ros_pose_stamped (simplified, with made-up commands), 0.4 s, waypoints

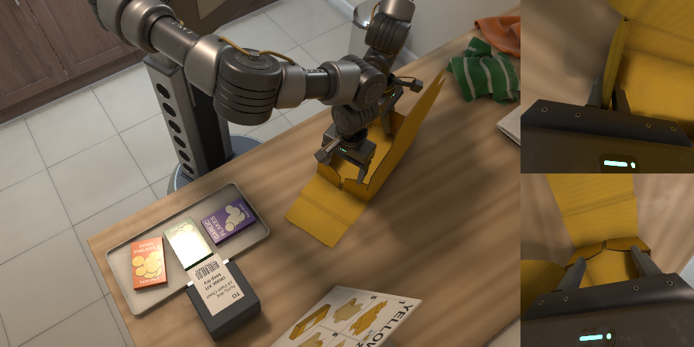R 556 -116 944, 0 0 -100, -100 0 0, 81. L 564 118 885, 35 1 -94, 2 -100 0, 17. Base. Camera 789 -678 1825, -37 41 -83, 79 61 -5
right_pose: {position: {x: 0.5564, y: -0.1163, z: 0.9443}, orientation: {x: -0.708, y: 0.707, z: -0.001, w: 0.002}}
right_gripper: {position: 0.0809}
left_pose: {position: {x: 0.5641, y: 0.1181, z: 0.8850}, orientation: {x: -0.984, y: -0.009, z: -0.180, w: 0.001}}
left_gripper: {position: 0.0166}
base: {forward: 0.0000, left: 0.0000, turn_left: 0.000}

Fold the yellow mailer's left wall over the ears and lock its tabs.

right_pose: {position: {x: 0.5563, y: -0.1166, z: 0.9332}, orientation: {x: -0.709, y: 0.705, z: -0.001, w: 0.001}}
left_pose: {position: {x: 0.5681, y: 0.1199, z: 0.8807}, orientation: {x: -0.982, y: -0.009, z: -0.190, w: 0.000}}
left_gripper: {position: 0.0097}
base: {forward: 0.0000, left: 0.0000, turn_left: -0.001}
